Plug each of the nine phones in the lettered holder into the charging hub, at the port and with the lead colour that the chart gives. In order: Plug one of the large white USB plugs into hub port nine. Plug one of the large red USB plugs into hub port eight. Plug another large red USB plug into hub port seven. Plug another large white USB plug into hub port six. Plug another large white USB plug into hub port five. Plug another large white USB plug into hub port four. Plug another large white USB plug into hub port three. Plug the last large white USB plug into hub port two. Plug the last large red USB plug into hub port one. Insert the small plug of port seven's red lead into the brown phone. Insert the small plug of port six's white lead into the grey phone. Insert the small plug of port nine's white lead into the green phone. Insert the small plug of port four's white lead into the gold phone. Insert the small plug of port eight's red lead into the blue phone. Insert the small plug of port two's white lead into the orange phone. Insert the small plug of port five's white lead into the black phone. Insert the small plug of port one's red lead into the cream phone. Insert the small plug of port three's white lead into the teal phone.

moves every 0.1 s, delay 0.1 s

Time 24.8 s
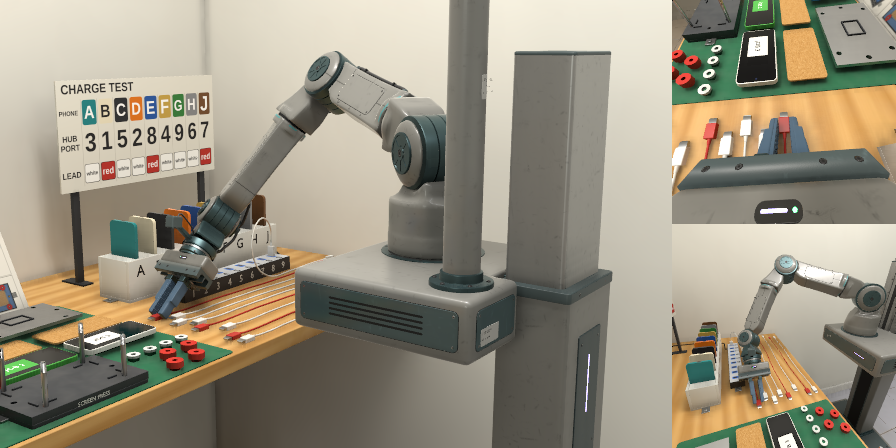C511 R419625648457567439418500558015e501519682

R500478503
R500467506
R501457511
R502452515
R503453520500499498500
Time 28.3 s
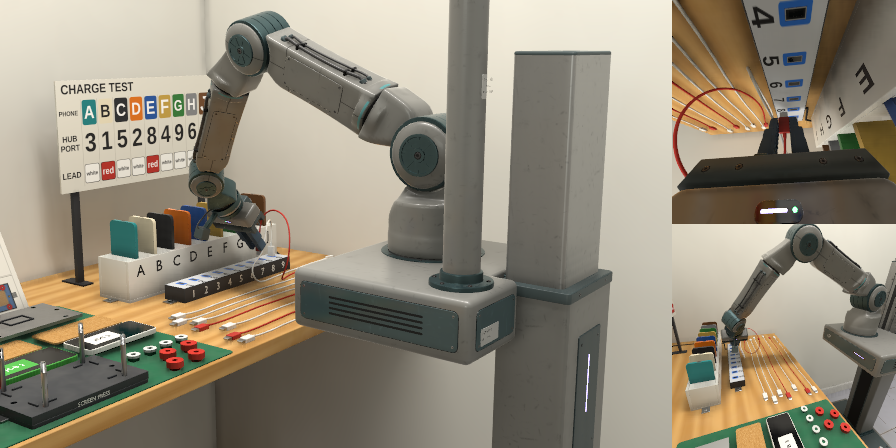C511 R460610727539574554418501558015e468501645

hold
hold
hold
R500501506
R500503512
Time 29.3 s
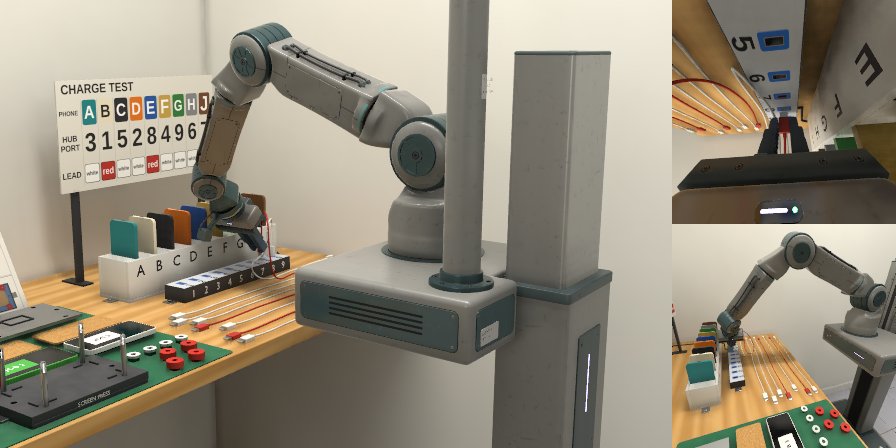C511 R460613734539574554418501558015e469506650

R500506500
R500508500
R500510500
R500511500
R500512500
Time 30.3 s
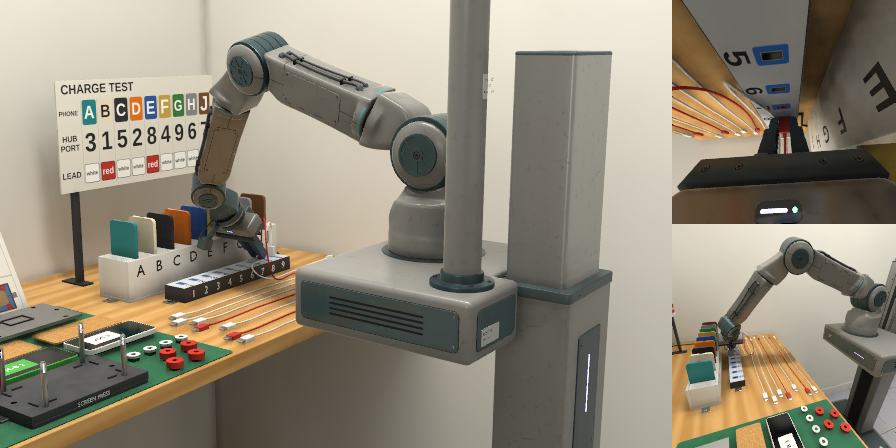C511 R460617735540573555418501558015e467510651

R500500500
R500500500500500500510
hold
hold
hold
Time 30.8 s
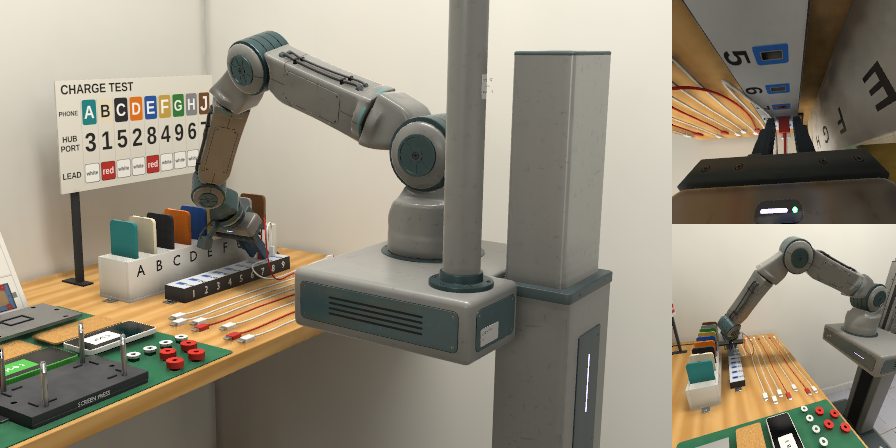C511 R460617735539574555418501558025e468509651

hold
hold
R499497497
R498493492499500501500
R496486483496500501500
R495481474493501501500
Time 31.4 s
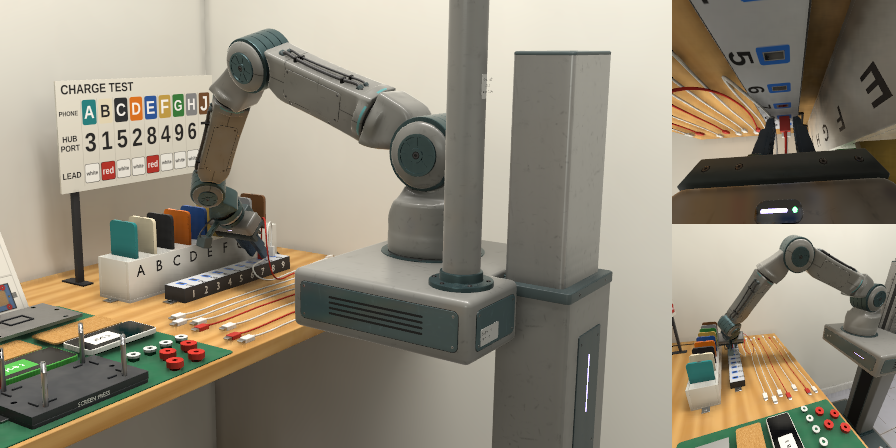C511 R460616733539574554418501558025e468508650

R497479461487503502500
R499480450482504503500
R500484442478504504500
R498489436475504505500
R495494432475504506500
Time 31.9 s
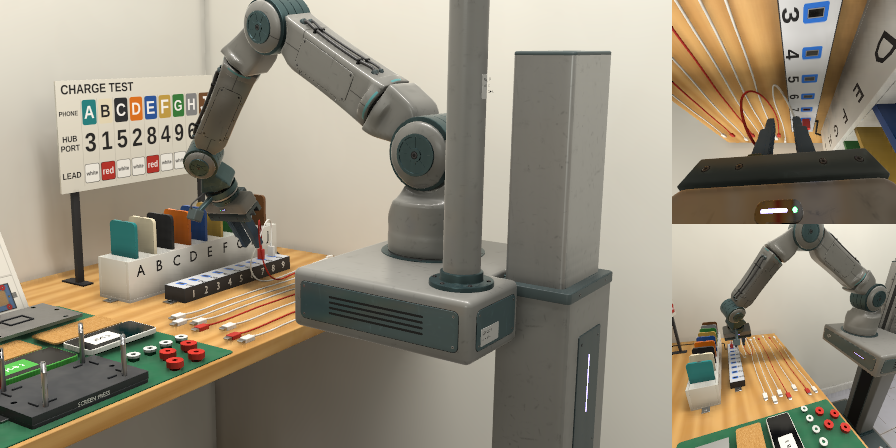C511 R458607715538585537420509559025e477491648

R491497432477504507500
R487499432479504509500
R485500432481503511500
R483501433483503514500
R482502434484503517500
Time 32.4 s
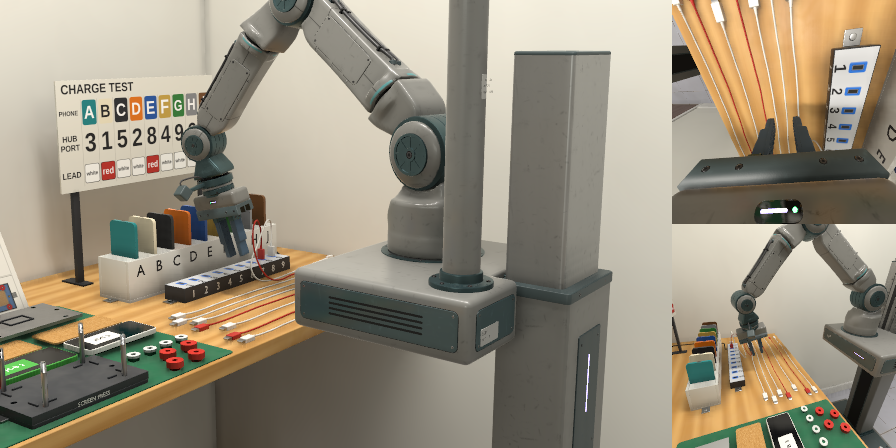C511 R454604681527596499422522558025e488481650

R481505435485503520500
R481507436485503522500
R482513440486503522500
R483517446488503520500
R487520457490503516500
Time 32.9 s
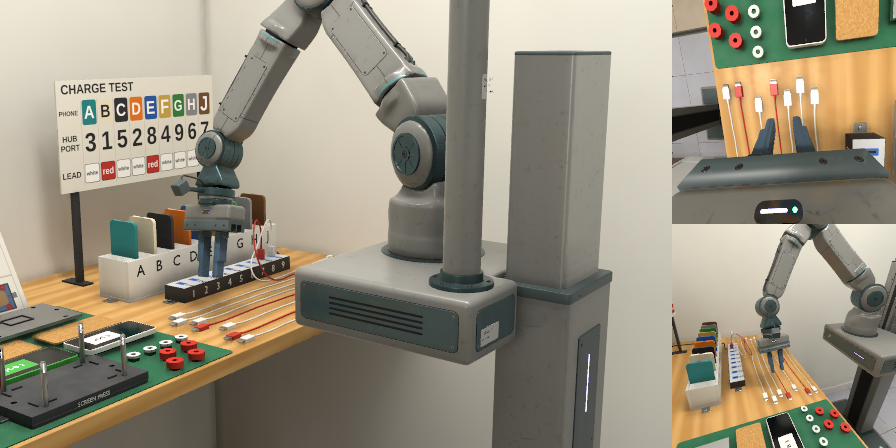C511 R443608645491595471418509557025e498479655

R491521468493502512500
R495518480496502507500
R497512489498501503500
R499506495
R500502498
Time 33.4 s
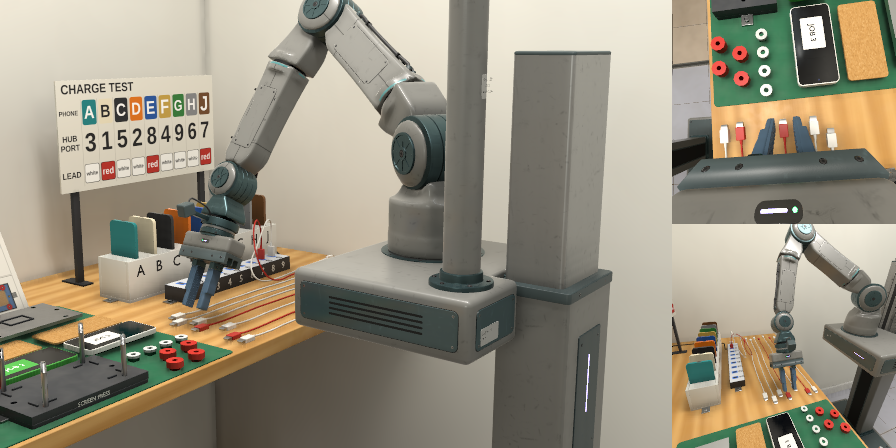C511 R439617630473589462419501559025e499490666

hold
hold
hold
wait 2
R502503502496500504496
R504507504491500507500
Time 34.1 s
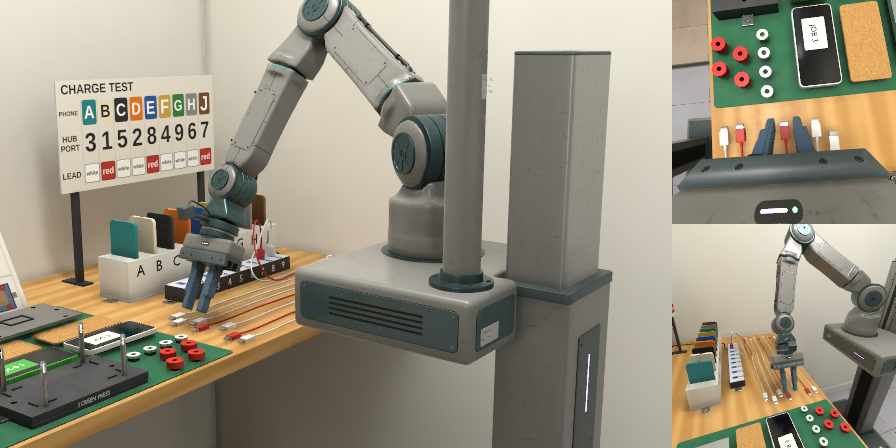C511 R439617629473588462419500559025e498490666

R508510509485500510500
R508510509482499513500
R506511506484499512500
R503511503489500508500
R499510499495500504500
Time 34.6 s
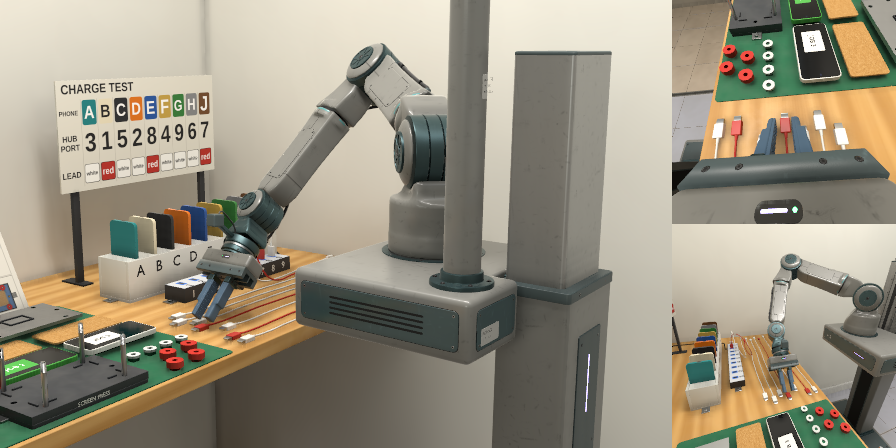C511 R442622632459570441418500558021e521516688

R498507496
R498504497
R499503498
hold
R500501500500500500479
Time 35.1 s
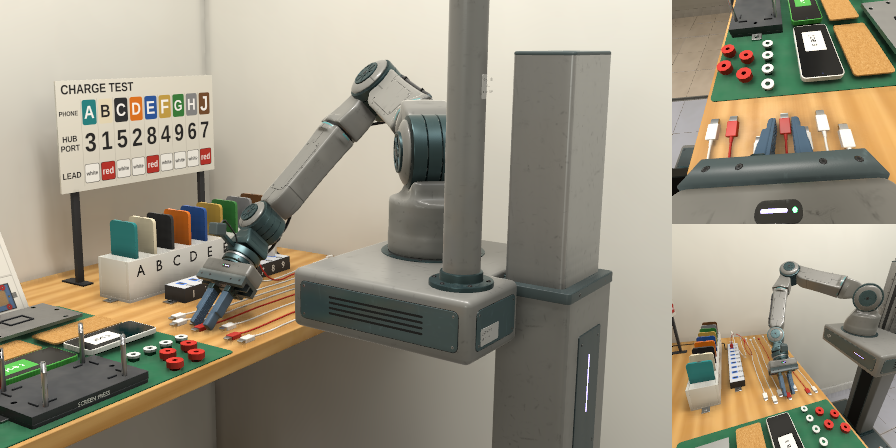C511 R441625631457567440418500558021e523523690

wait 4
R500500501
hold
hold
hold
R500496500
R499491501500500499500
R498481504502500496500
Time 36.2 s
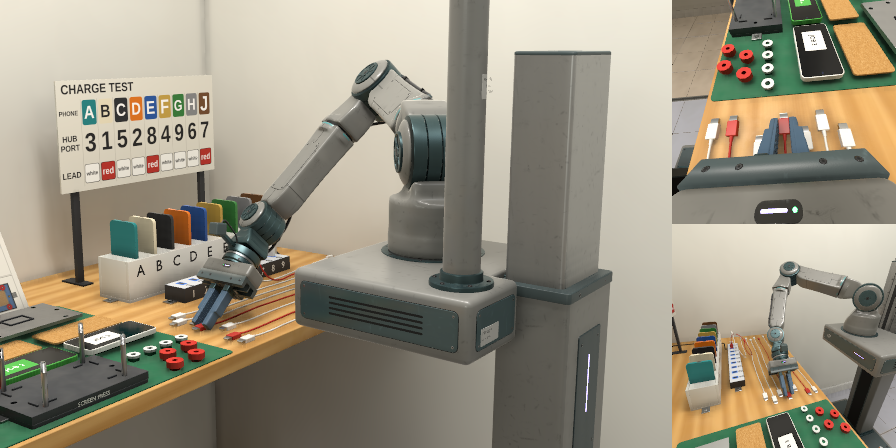C511 R441625631457567440418500558015e524523690

R497473508504500492500
R495466515506502486500e471434468
R492462521509503480500e461425454
R490461527511505475500e455428442
R490462532513508471500e455442438
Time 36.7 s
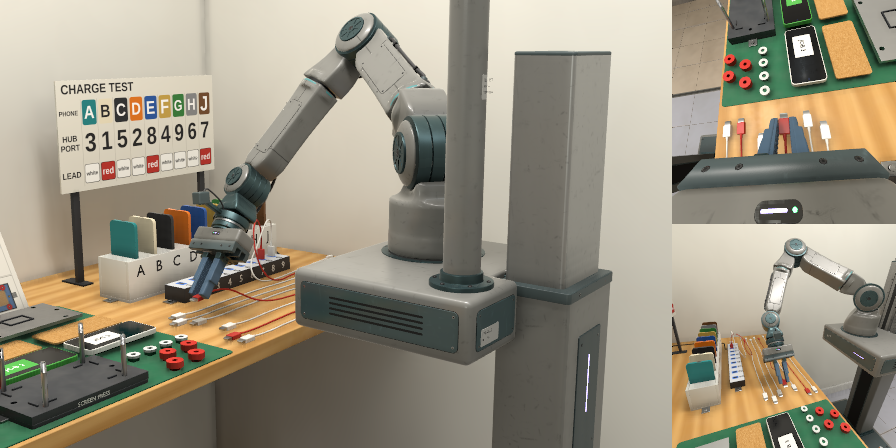C511 R440611638469579447421510560015e513498678

R491464538514511471500e460459442
R494467543515513473500e466474452
R500474549516514476500
R505481553518513478500
R510488556519511481500
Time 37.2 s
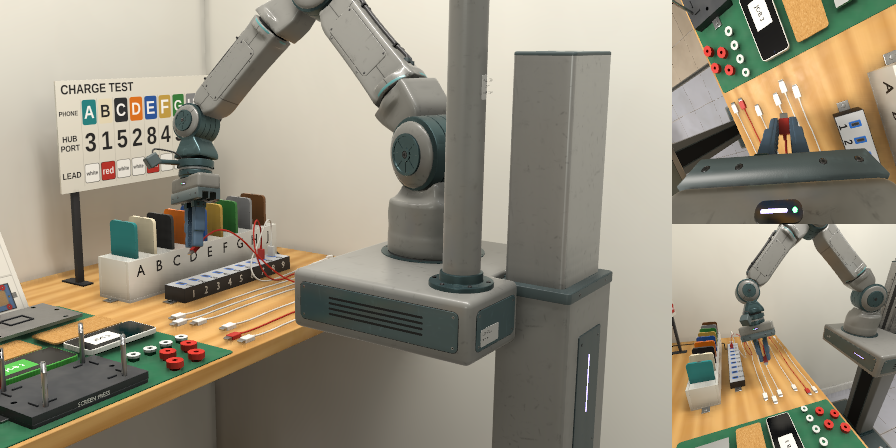C511 R436593658503596471444526579015e495478652

R513493557520509483500
R517499558521505486500
R518503559521500489500
R519506558520493490500
R520509557519487490500
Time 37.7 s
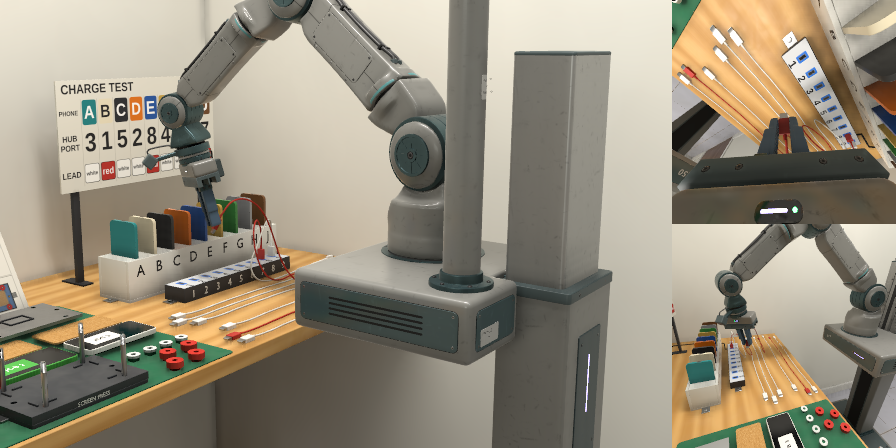C511 R443590686528596502460509591015e486481646

R519514553518482489500
R517518549516478488500
R514525541513475486500
R512531532511476486500
R509534522508480488500
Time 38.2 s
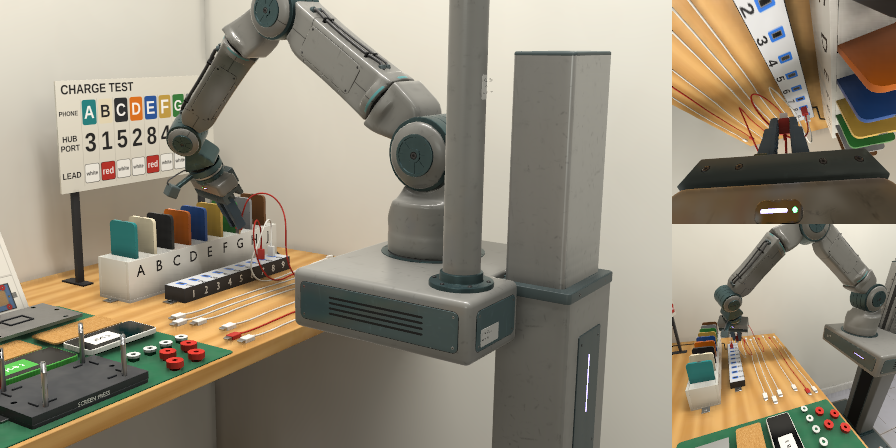C511 R451595710537585536437495577015e478488646

R507531515506485490500
R505524508503492494500
R503516504501496498500
R502507502
hold
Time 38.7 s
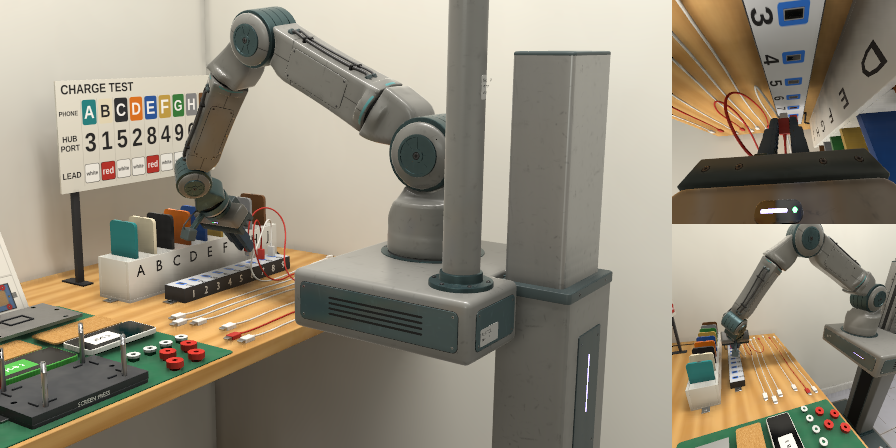C511 R454610719539574555418500558015e470498645

hold
R500501500
hold
hold
hold
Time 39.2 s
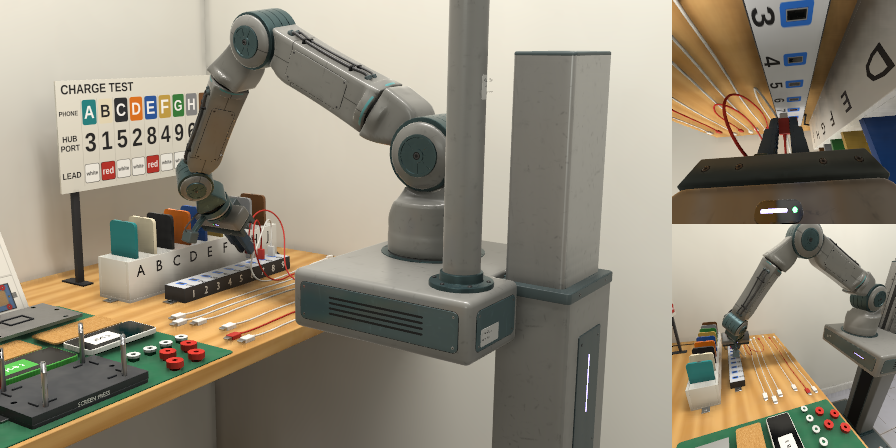C511 R455610719538574555418500557015e470499646

R500501506501500499500
R500503512
R501505518
R501506519
R500507514
R499507507501500500500
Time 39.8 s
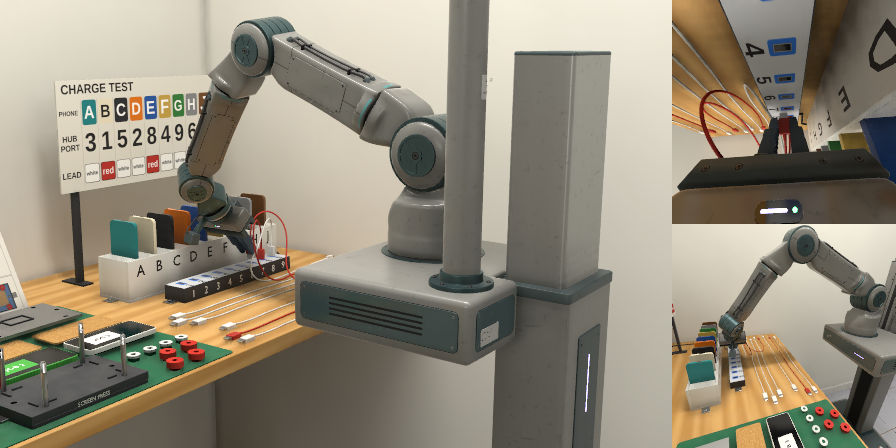C511 R455612725539574555418501557015e470503649

R500507502
R500506500
R500507500
R499509499
R499511499
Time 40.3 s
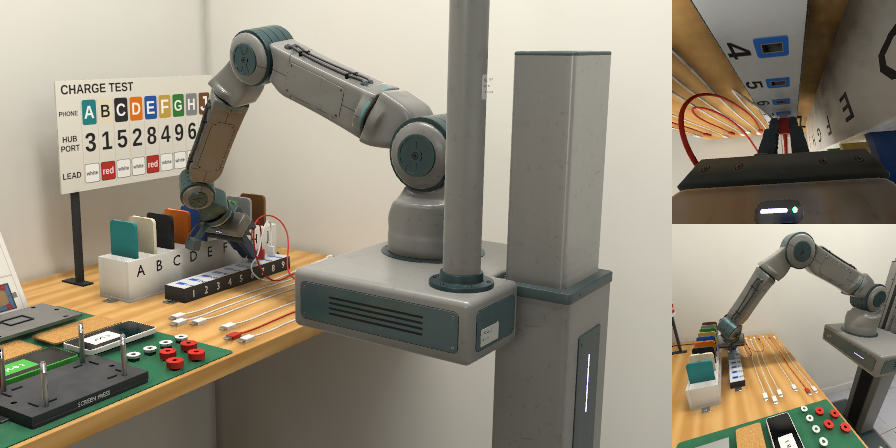C511 R455616727539573556418500557015e469506650

R499512499
hold
R499507499
hold
hold
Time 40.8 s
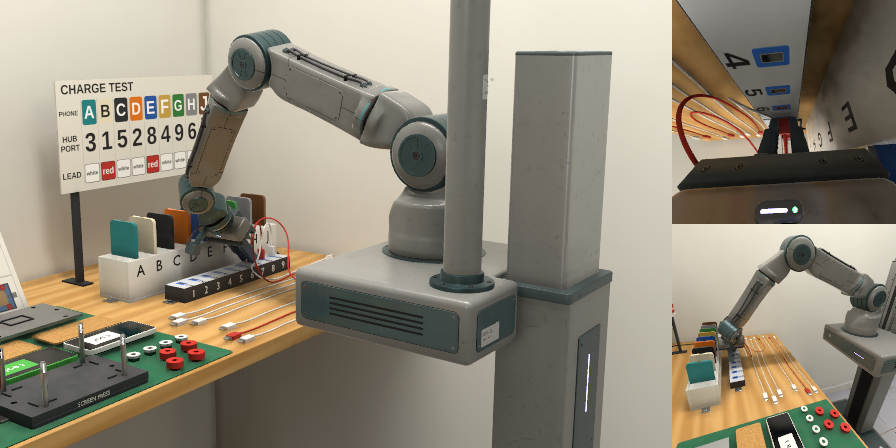C511 R455617727540572557418500557015e468508650

hold
R499507499
R499506499
R499502499
R499500499
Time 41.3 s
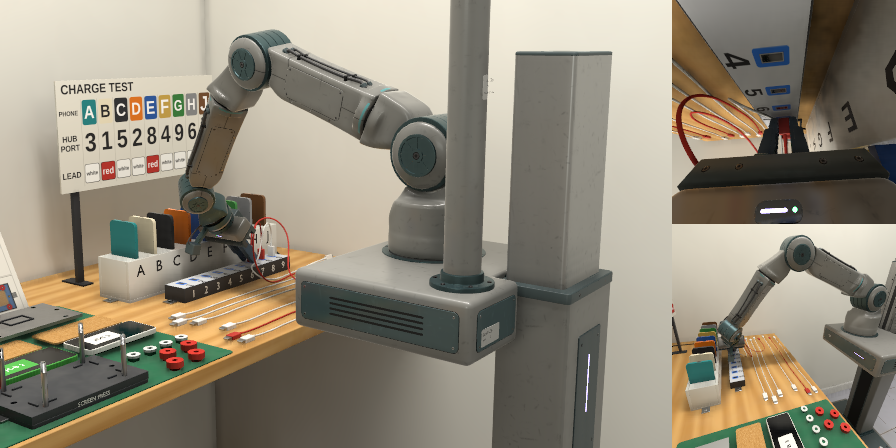C511 R455617727540572557418500557015e468508650

hold
R499500499499500501510
hold
R500500499
R501500500500500500500
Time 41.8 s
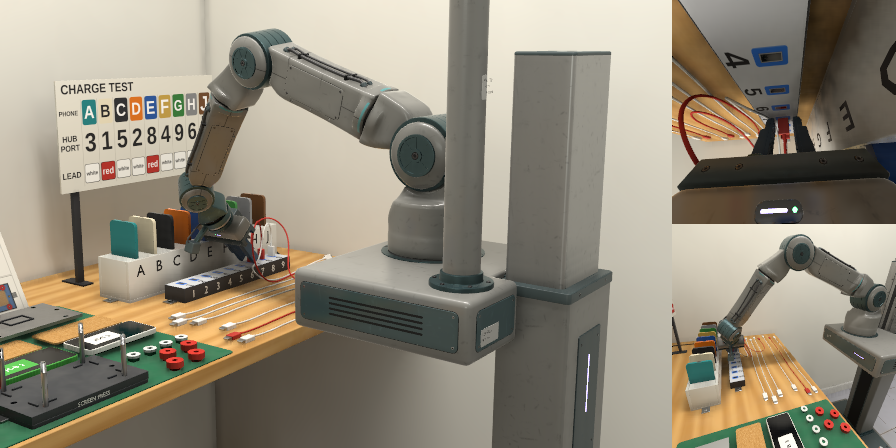C511 R454617727539573555418501557025e469508651

hold
hold
hold
hold
hold
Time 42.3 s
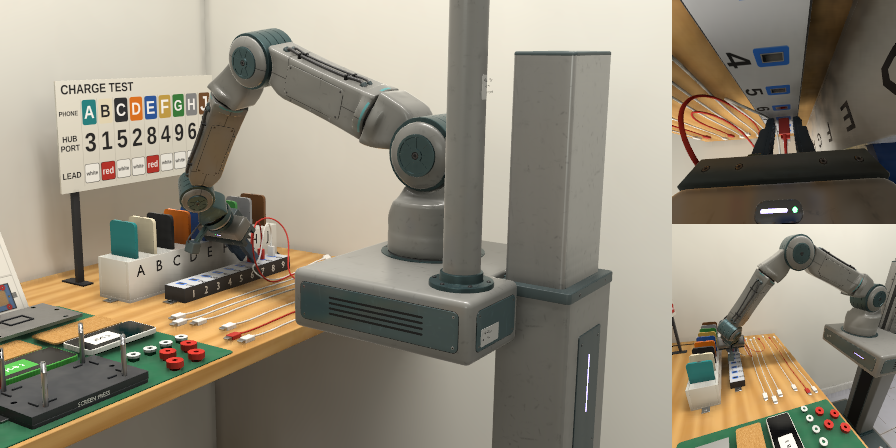C511 R455617727539573555418501557025e469507651

hold
hold
hold
hold
hold
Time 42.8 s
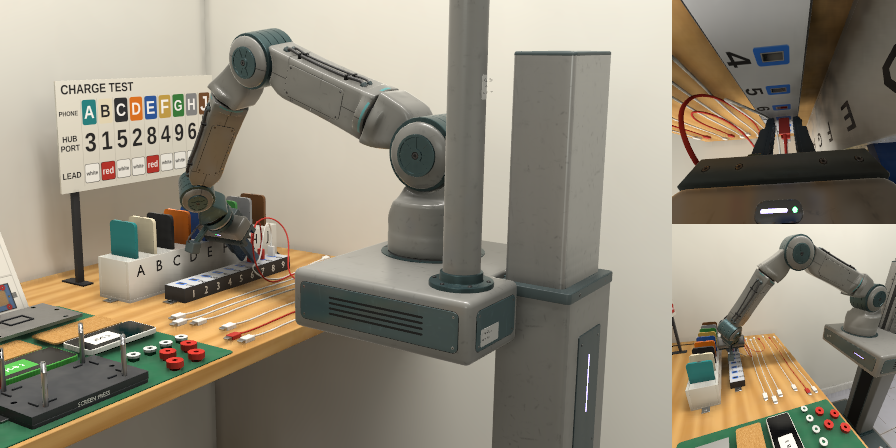C511 R455617727539573555418501557025e469507651

hold
hold
hold
R499497497
R497494494
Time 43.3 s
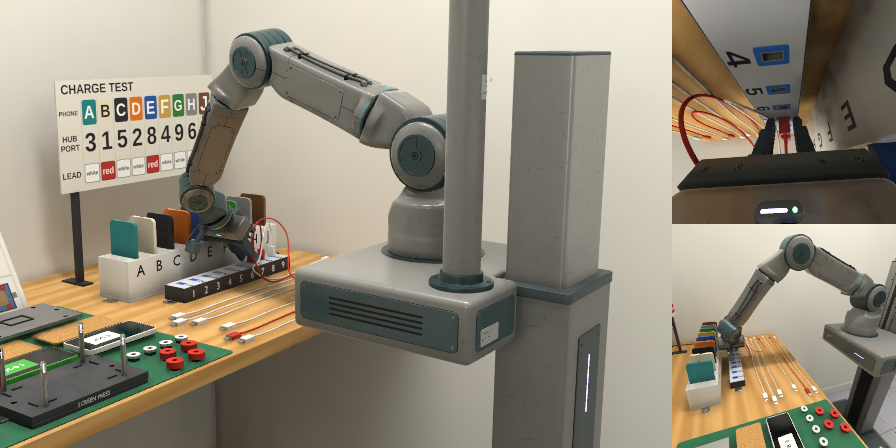C511 R455617727539573555418501557025e469507651

R495488486497501501500
R495483478493501501500
R496479469488502502500
R497479460482504503500
R496483453477505504500
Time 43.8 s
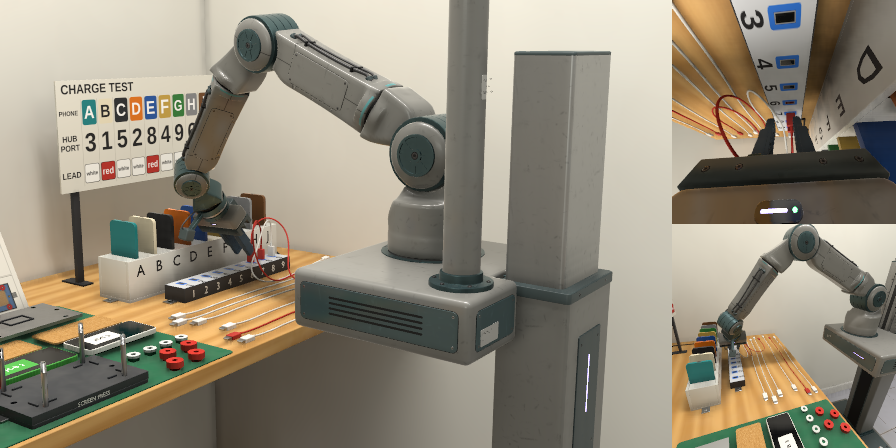C511 R453612720539577550419504558025e472499649

R494488449475505505500
R490493446475504506500
R485496446477504508500
R481498447479504511500
R479499447480503513500
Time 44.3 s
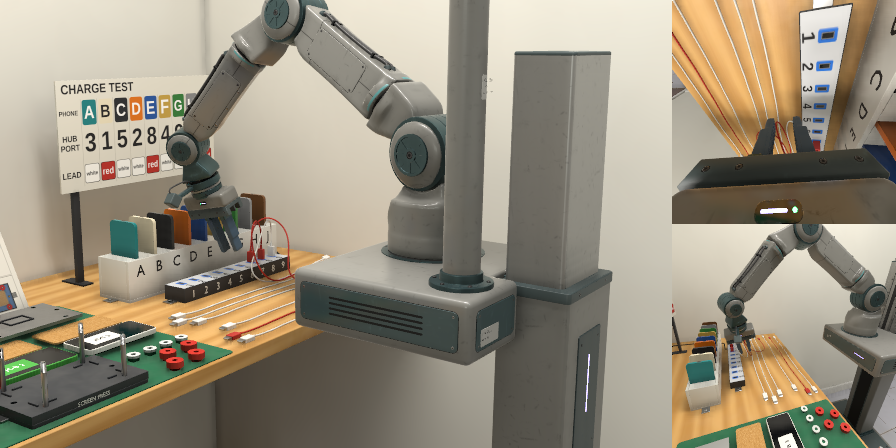C511 R448605692532594510422520559025e484489653

R476501448482503515500
R475503449483503518500
R474505450484503521500
R475508452485503522500
R476514457487504522500
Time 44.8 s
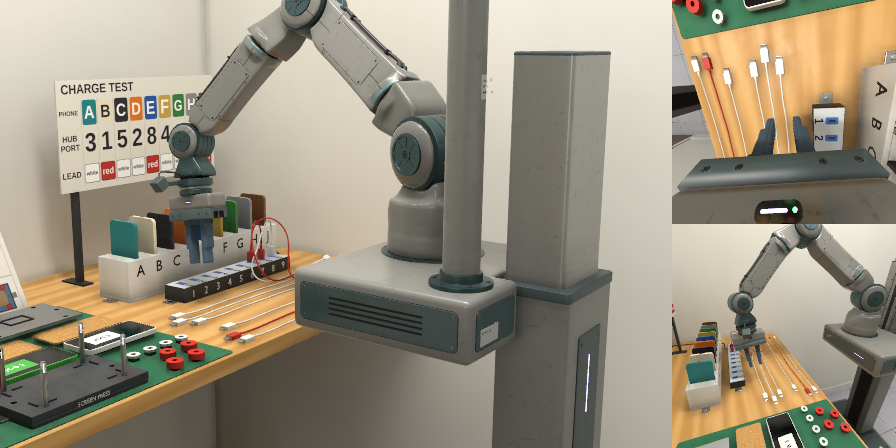C511 R436606666504598479419516557025e493486658

R479518462488504520500
R485520470491503516500
R490520478494502511500
R494517486497501506500
R497512493
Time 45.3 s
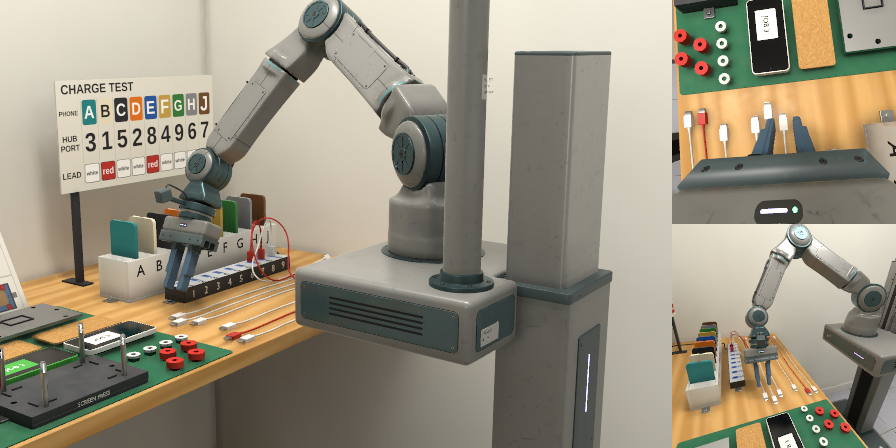C511 R427614648474590463420501559025e499495670

R499506497
hold
hold
hold
hold
